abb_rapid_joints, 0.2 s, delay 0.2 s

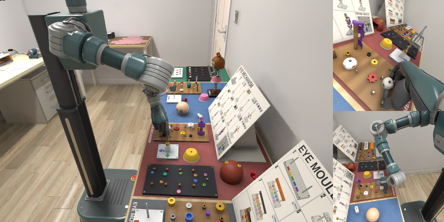R joints 74 13 -126 107 -128 97 10, 392 -53 3, 20 5 -98, 24 -97 0, 21, tips 17 21 106, 17 72 108, 7 43 74, -10 40 66, -21 39 60. Torso joints 755. Base. Camera 473 -872 615, -8 85 -52, 100 8 -4
MoveAbsJ [74.0,12.9,-126.3,107.3,-127.9,97.4,10.2], vmax, fine, tool0;
g_MoveTo 21.4;
Set_thumb [16.9,21.3,106.3];
Set_index [16.6,72.2,107.8];
Set_middle [6.6,43.2,74.5];
Set_ring [-9.7,40.0,66.0];
Set_little [-21.4,38.9,59.7];
Set_torso [754.7];
Set_base [0.0,0.0,0.0];

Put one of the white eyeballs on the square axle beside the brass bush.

g_MoveTo 14.3;
Set_thumb [16.9,24.9,106.4];
Set_index [16.7,66.2,107.8];
Set_middle [6.6,43.2,73.7];
Set_ring [-9.7,40.2,65.2];
Set_little [-21.1,38.9,59.1];
Set_base [-0.1,0.0,0.0];
